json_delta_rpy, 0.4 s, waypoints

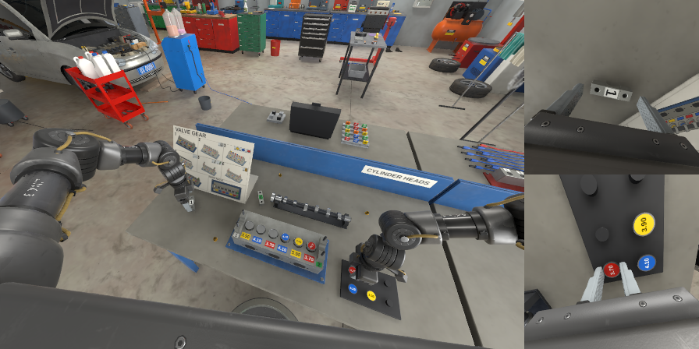R 322 -308 25, 0 0 -100, -97 23 0, 30. L 544 399 40, 0 0 -100, 93 37 0, 96. Base. Camera 128 8 736, 66 7 -75, 11 -99 0

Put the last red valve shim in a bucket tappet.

{"right": {"position": {"x": 4.5, "y": 12.8, "z": 29.4}, "grip": 0.25}, "left": {"position": {"x": 0.1, "y": 0.0, "z": -0.2}}}
